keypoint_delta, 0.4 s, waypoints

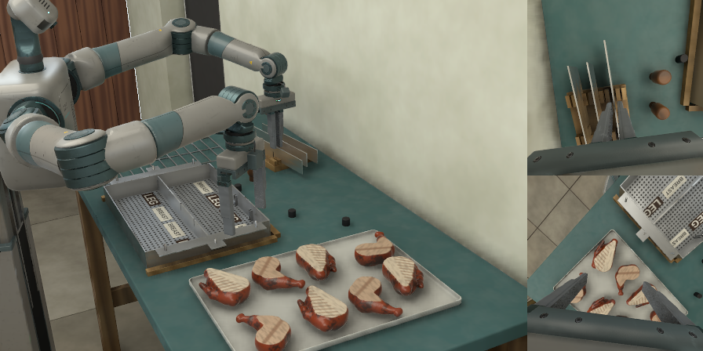R -78 730 1437, 0 100 0, 48 0 88, 128. L -3 851 2176, -1 100 0, -85 -1 -53, 12. Base. Camera 929, -2 40 91, 100 5 0

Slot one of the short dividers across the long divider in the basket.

R500500500 L499519500502500501502500501 B500500500
